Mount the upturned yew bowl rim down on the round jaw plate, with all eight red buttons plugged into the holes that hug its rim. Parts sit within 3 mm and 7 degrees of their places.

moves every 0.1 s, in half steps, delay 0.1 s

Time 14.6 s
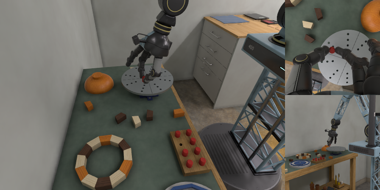C539 R500588392468595492454493589014t500480676i530600673m500517678r470600673e586427410

hold
hold
R496508498
R494516499
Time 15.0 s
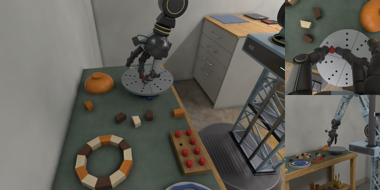C539 R500589392468594492455492589014t500480676i530600673m500517678r470600673e586427410

R494522499
R497518500
R500512500
hold
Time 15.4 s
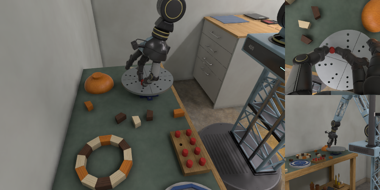C539 R499592392468594492455492589014t500480676i530600673m500517678r470600673e582429409

hold
hold
R501500502
R501504502
R501506502
